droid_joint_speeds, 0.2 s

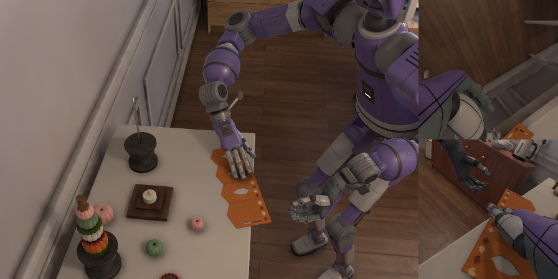R joints 79 51 -77 99 -82 53 139, 421 -110 -10, -18 5 -98, 20 98 1, 29, tips 55 104 74, 27 143 97, 4 154 101, -18 145 97. L joints -11 0 -2 132 8 -43 154, 385 155 2, 95 -31 -1, -5 -18 98, 26, tips 15 -26 125, 21 -67 125, 4 -68 126, -12 -68 122. Torso joints 432. Base. Camera 926 707 994, -32 -64 -69, -89 45 -1

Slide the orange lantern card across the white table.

[0.00, -0.03, 0.00, -0.01, -0.01, 0.01, 0.01, 0.71, 0.000, 0.000, 0.000, 0.000, 0.000, 0.000, 0.000, 0.000, 0.000, 0.000, 0.000, 0.000, 0.00, 0.00, 0.00, 0.00, 0.00, 0.00, 0.00, 0.73, 0.000, 0.000, 0.000, 0.000, 0.000, 0.000, 0.000, 0.000, 0.000, 0.000, 0.000, 0.000, 0.000, 0.000, 0.000, 0.00]
